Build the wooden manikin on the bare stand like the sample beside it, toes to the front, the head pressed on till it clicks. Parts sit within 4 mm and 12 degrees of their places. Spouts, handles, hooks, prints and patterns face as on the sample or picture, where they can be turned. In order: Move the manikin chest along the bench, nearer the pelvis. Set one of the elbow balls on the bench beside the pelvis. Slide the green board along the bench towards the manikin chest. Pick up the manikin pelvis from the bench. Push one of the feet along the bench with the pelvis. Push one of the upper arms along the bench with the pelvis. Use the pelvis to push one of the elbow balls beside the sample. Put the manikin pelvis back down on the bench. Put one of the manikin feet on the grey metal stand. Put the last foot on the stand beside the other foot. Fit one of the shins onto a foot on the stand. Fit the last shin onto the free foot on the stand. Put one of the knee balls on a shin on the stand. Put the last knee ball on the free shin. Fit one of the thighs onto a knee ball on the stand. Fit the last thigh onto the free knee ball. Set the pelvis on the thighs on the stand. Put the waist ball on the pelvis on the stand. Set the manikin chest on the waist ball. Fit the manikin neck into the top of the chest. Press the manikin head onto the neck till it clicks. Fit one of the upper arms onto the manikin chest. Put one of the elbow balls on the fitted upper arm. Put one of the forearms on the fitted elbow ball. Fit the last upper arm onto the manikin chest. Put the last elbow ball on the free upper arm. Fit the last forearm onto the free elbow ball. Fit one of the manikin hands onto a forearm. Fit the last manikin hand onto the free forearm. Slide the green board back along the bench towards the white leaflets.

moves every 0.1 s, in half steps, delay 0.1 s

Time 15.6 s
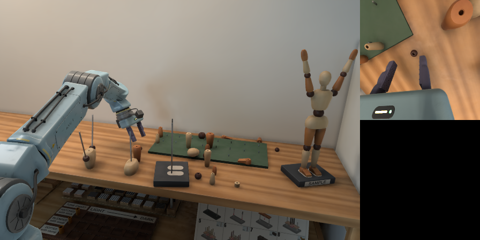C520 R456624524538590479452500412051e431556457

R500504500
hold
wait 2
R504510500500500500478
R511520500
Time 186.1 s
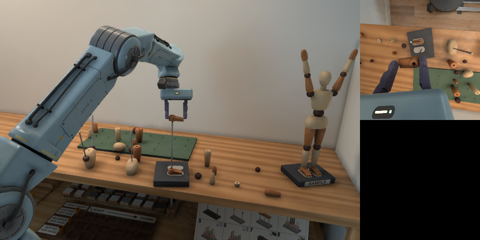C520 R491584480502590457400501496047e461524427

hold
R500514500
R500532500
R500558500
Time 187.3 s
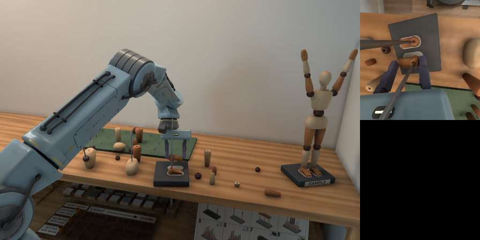C520 R491621480502590457400500496047e469538433

R500530500
R500516500
R500510500
hold
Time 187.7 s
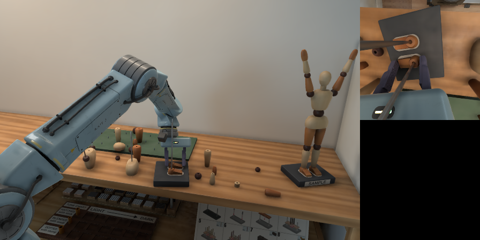C520 R491627480502590457400501496047e471542434

R500504500
hold
hold
R500500500500500500500
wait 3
R500500500500500500512
hold
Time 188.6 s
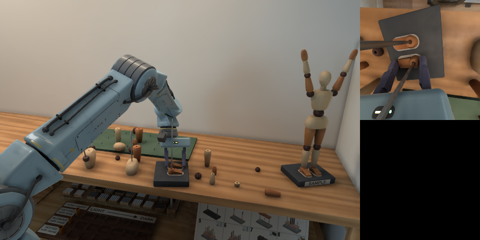C520 R491627480503590457400501496047e470542434

hold
hold
hold
R498500501501500502500
R494496502499500503500
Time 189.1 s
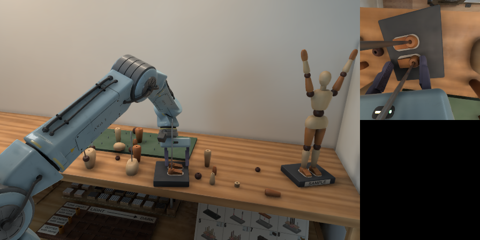C520 R491627480503590457400501496059e470542434

R496488506
R499472513
R503448523
R506426530
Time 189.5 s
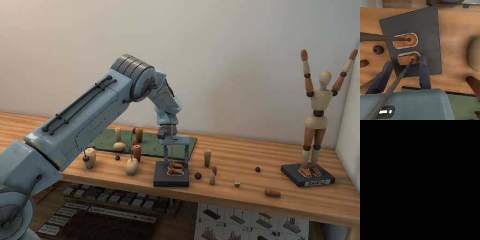C520 R490624482502590457400500496059e469541435

R517408530
R528404525500498500500
R536414520500494500500
R542428517500486500500
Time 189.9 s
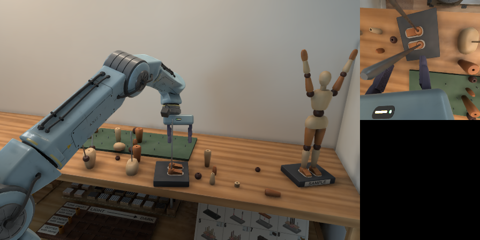C520 R493606488502590457400500496059e465539437

R548444512498474501500
R554458510498464501500
R560480510497458499500
R567502509497454499500
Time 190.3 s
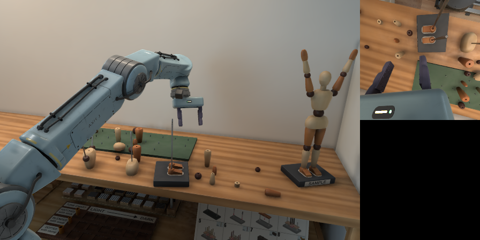C520 R504593491509590458402500478059e464543439

R566530507497448499500
R559550506497448499500
R543564504497450499500
R528568506497458499500e524500484
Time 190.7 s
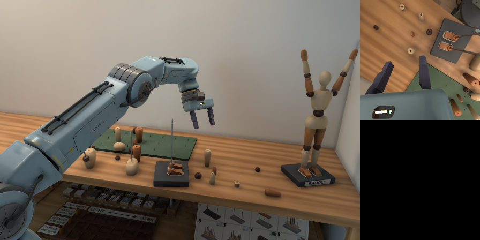C520 R517598492525589462417500445059e467548440

R514560503499474498500
R505548502502488499500
R501534502
R500522500
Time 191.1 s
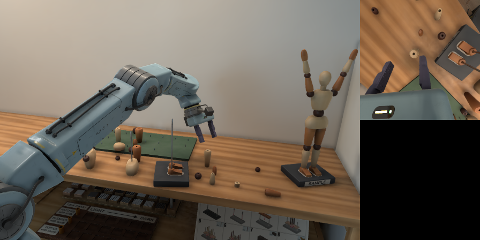C520 R521611493533589467430500428059e471549438

R500514500500500500500
R500508500
hold
hold
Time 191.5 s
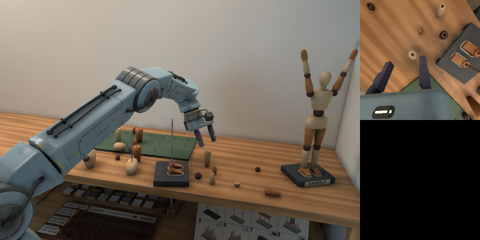C520 R521614493533589468431500428059e471550438

hold
R505510496500500500478
R510524492
R513536490
R512540493
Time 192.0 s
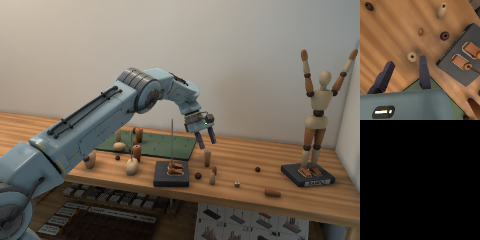C520 R522617492533589468431500428052e472551438

R509534496
R506524500
R503514503
R504506505
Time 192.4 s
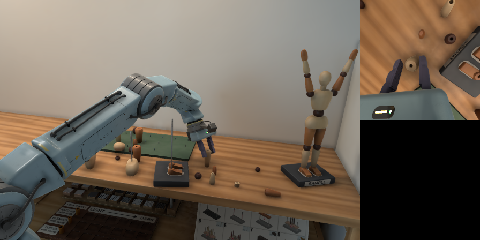C520 R524624491533589468431500428037e474555438

hold
R500502500
hold
hold
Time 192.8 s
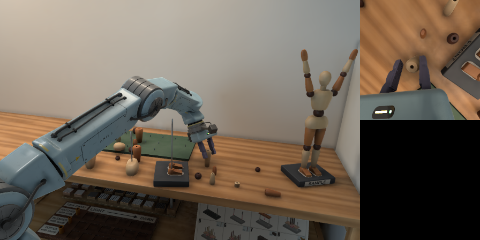C520 R525625492533589468431500428037e474556438

R500500500500500500481
hold
hold
hold
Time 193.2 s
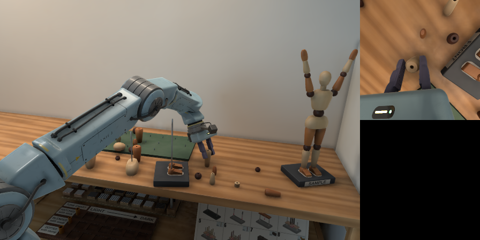C520 R525625492533589468431500428025e474556438

hold
hold
R500498500
R500486500500500500490
R498470501
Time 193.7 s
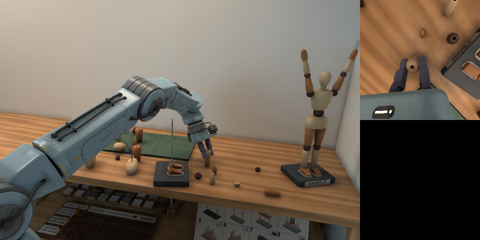C520 R525625492533589468431500428024e474556438

R492446497500504500500
R482426494500508500500
R470408491500516500500
R461402488500524500500e476450490
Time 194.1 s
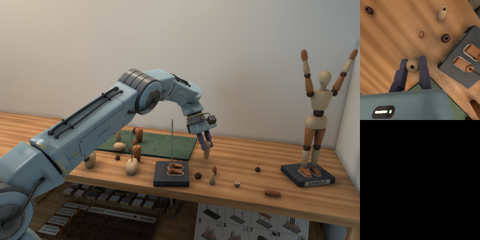C520 R523614491532589467429500430024e472550437

R452398488500530500500e475452491
R448402485498532501500
R444402484498532501500
R441404483500532500500
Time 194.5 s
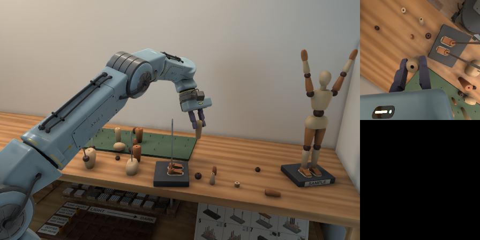C520 R513593488525589461416500446024e466539435

R437406483500532500500
R439414482498530501500
R444432484498522501500
R451452486498514501500
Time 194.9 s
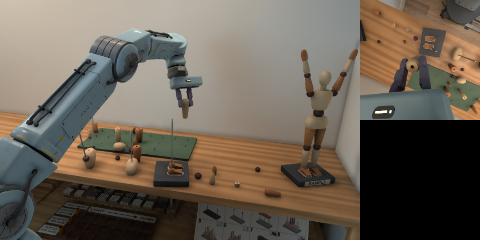C520 R500573485516589457406500466024e458529433

R463484489
R478510494500504500500
R490522498
R498520501
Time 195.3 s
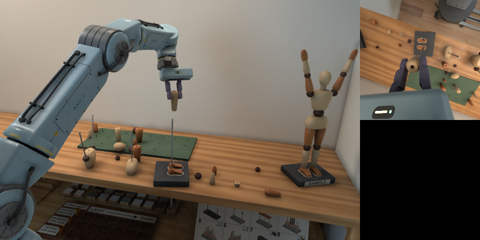C520 R492568482512588455404500473024e454523431

R501516502
R500512500
hold
hold
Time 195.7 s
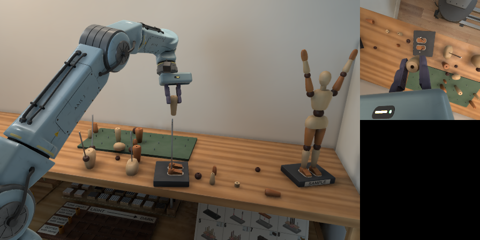C520 R492572482512588455404500473024e455523430

hold
R499500492
R497500482503500501500
R497500482504500500500
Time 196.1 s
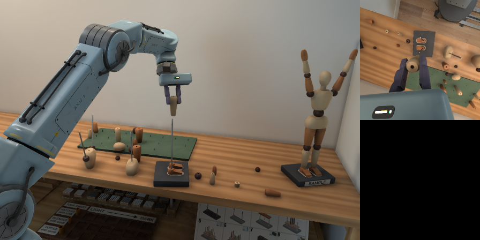C520 R492572482512588455404500473024e455522430

R497500488e507486480
R498504494
R500506496
R500506500
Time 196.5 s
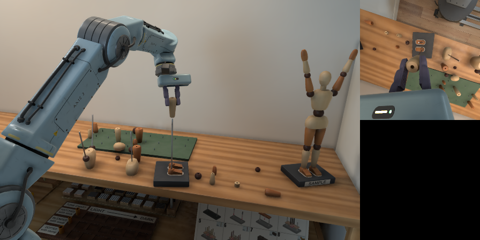C520 R491572479512589457404500473024e456519426

R500508500
R500510500
R500512500
hold
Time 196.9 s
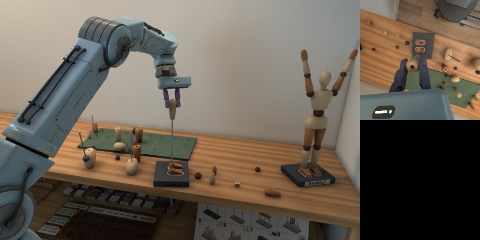C520 R491574478512589457404500473024e456519426

hold
R500500500
hold
R500502500
R500512500
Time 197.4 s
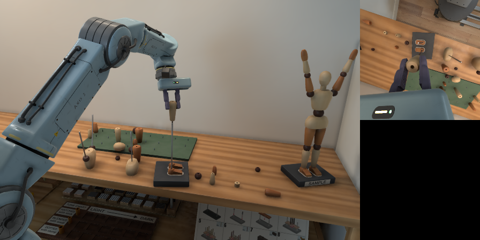C520 R491575479512589457404500473024e456519426

R500528500
R500552500
R500570500
R500582500
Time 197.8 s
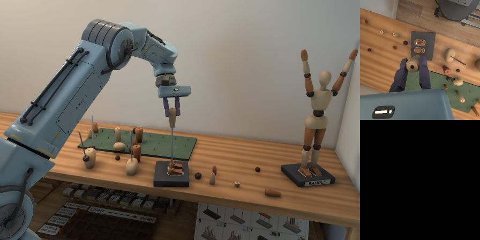C520 R491583479512589457404500473024e458521426

R500586500
R500588500
R498584501
R500572500e522530511
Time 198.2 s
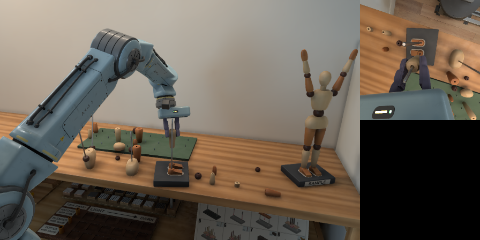C520 R491602479512589456404500473024e461526429

R500558500
R500538500
R498526501
R500514500
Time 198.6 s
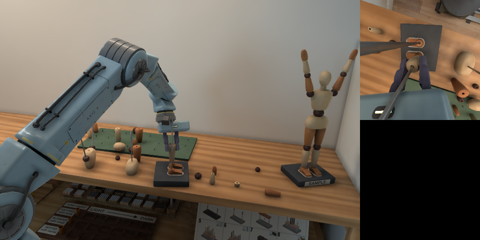C520 R491613479512589457404500473024e465532431

R500508500
R500504500
hold
hold
